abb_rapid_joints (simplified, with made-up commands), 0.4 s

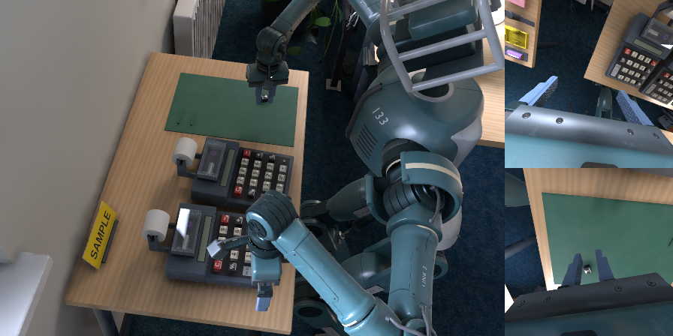R joints 106 62 -118 124 -91 74 -48, 369 -252 871, 0 0 -100, 95 31 0, 25. L joints 118 85 -90 116 -75 114 -138, 328 401 1067, 0 0 -100, 15 -99 0, 110. Torso joints 353. Base. Camera 353 848 1963, 2 -61 -79, -99 -11 7
T_ROB_R: MoveAbsJ [105.9,61.6,-118.5,123.5,-91.4,73.8,-47.7], v10, fine, tool0;
T_ROB_R: g_MoveTo 25.5;
T_ROB_L: MoveAbsJ [117.7,85.3,-89.8,115.6,-74.8,113.7,-137.8], v10, fine, tool0;
T_ROB_L: g_MoveTo 110.0;
Set_torso [352.7];
Set_base [0.0,0.0,0.0];

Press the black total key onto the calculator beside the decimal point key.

T_ROB_R: MoveAbsJ [103.2,71.8,-121.3,118.8,-95.6,72.1,-67.0], v300, fine, tool0;
T_ROB_L: MoveAbsJ [117.4,85.4,-90.0,115.8,-75.0,113.4,-137.9], v10, fine, tool0;
Set_torso [354.7];
Set_base [-0.1,-0.1,0.0];
